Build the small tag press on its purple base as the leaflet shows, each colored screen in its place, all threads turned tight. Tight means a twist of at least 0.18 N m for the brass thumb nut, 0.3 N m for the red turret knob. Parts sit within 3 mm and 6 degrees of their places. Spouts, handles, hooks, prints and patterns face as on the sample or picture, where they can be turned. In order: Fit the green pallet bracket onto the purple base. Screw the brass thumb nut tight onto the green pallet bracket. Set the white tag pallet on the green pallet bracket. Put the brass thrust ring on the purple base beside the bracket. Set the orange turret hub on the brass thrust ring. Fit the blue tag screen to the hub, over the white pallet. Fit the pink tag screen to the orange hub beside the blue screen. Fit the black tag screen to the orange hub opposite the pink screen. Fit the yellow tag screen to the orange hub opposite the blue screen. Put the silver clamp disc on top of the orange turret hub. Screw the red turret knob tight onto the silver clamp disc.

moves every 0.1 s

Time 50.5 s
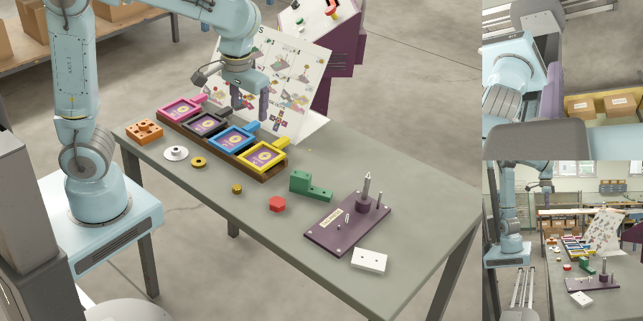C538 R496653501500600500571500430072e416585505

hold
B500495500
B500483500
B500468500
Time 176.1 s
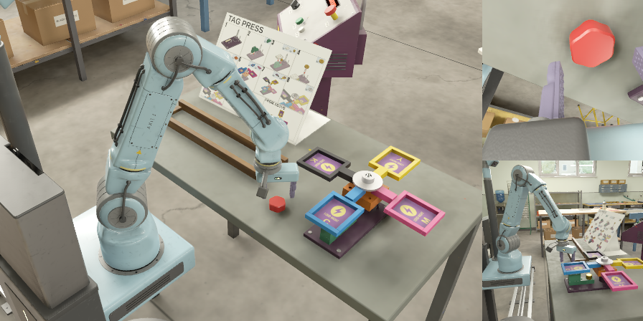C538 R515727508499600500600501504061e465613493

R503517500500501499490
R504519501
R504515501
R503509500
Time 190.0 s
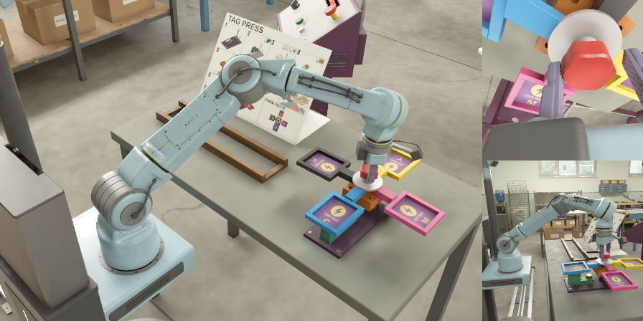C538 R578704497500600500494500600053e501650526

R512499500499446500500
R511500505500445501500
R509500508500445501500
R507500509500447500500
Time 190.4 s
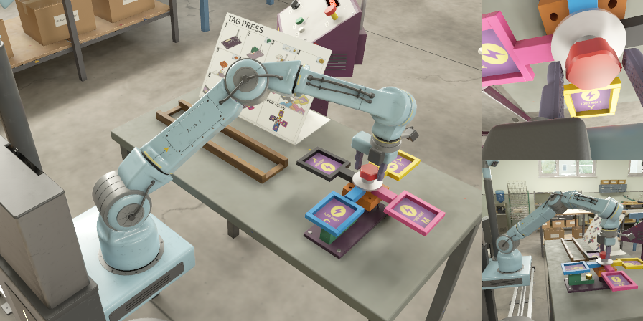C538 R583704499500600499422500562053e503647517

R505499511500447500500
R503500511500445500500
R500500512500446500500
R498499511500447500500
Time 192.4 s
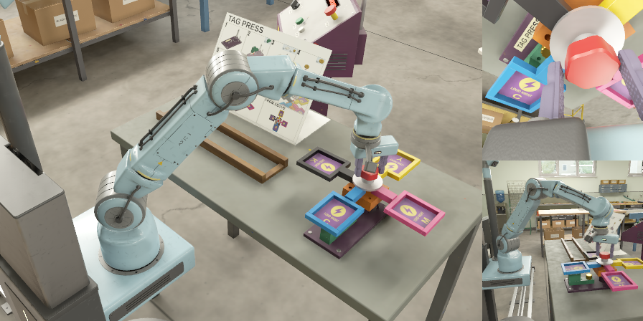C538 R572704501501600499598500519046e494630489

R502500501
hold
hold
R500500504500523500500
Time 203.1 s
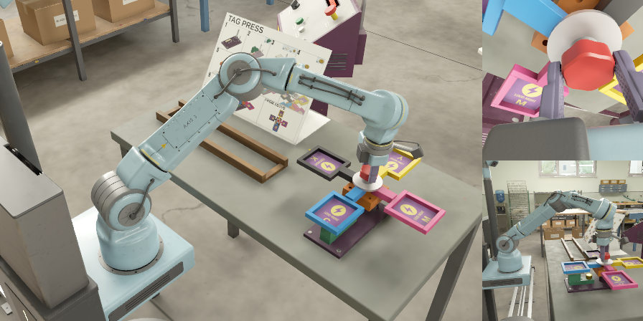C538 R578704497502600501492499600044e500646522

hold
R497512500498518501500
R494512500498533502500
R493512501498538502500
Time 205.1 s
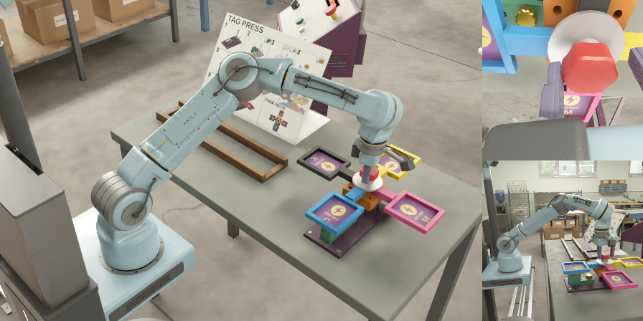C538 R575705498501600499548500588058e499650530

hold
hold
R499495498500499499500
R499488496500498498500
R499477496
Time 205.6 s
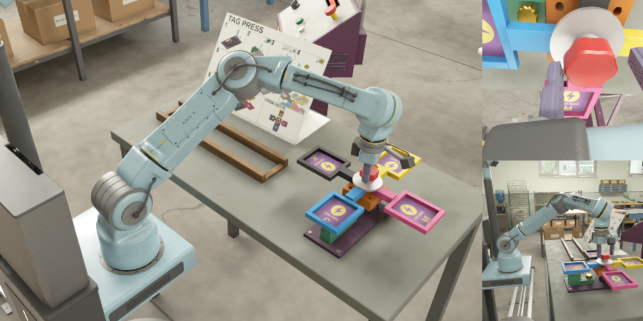C538 R575703497502600499546500589058e498648529

R499469498
R497465497
R494464494
R487469486
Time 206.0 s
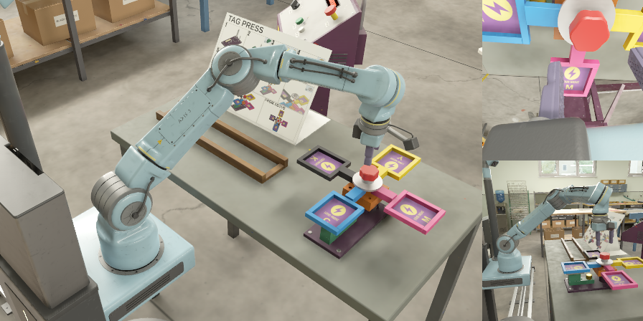C538 R573688495502600499546499589058e495642524

R481475480
R482484482
R488491488
R495497495
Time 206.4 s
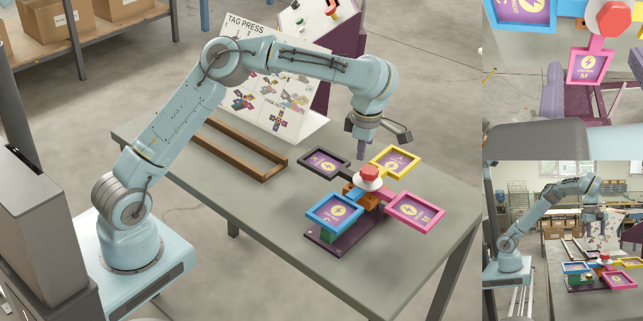C538 R566680488502600499546499589058e490635521

R499499499
R500500500
hold
hold
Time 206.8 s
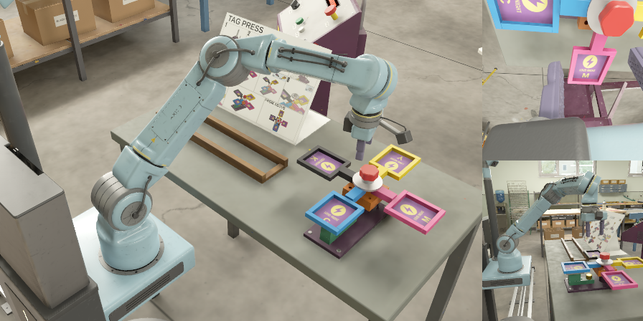C538 R566679488502600499546500589058e490635521

hold
hold
hold
hold
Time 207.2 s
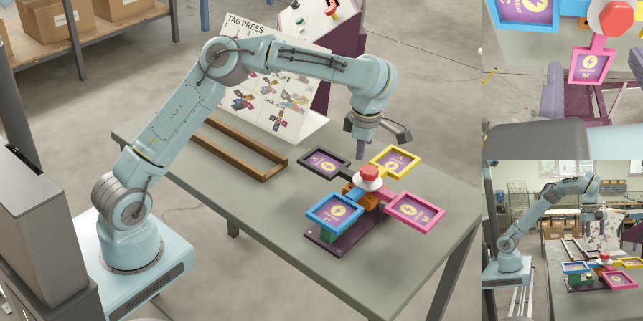C538 R566679488502600499546500589058e490635521

done
